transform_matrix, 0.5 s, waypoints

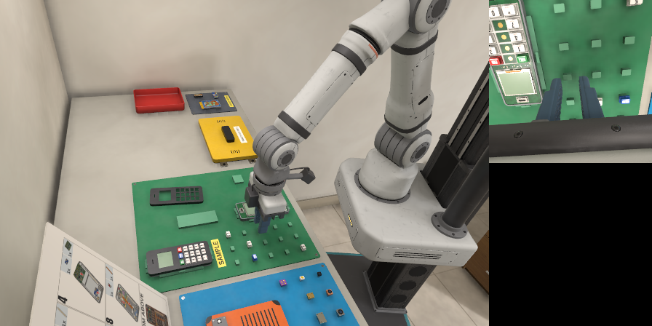R 439 224 33, 0 -1 -100, -30 96 -1, 20. Camera 533 767 645, -5 -78 -62, -100 -1 9
matrix: -0.955 -0.296 0.001 0.439 -0.296 0.955 -0.007 0.224 0.001 -0.008 -1.000 0.033; gripper: 0.020

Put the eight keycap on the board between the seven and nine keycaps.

matrix: -0.955 -0.295 0.004 0.467 -0.295 0.955 -0.003 0.268 -0.003 -0.004 -1.000 0.026
